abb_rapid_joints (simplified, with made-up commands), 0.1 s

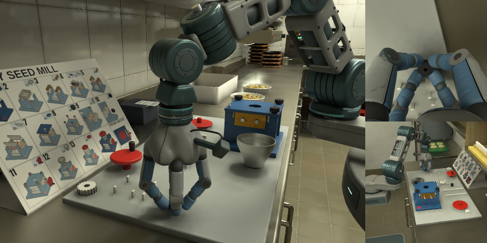R joints 23 -74 36 87 0 57 25, 493 281 892, 0 0 -100, 90 43 0, 19, tips 0 -19 157, 18 0 157, 0 19 157, -20 0 157. Torso joints 576. Base. Camera 308 717 1199, 35 -89 -30, -93 -37 1
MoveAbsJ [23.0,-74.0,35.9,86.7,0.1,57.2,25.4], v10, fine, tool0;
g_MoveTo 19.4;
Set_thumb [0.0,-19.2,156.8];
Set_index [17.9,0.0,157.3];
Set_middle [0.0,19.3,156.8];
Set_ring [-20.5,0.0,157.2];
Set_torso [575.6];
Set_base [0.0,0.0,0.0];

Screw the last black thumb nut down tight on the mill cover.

MoveAbsJ [26.4,-75.5,31.6,89.6,0.1,58.7,13.8], v200, fine, tool0;
g_MoveTo 4.7;
Set_thumb [0.0,-5.7,149.3];
Set_index [-4.6,0.0,144.3];
Set_middle [0.0,-0.7,145.3];
Set_ring [1.5,0.0,145.1];
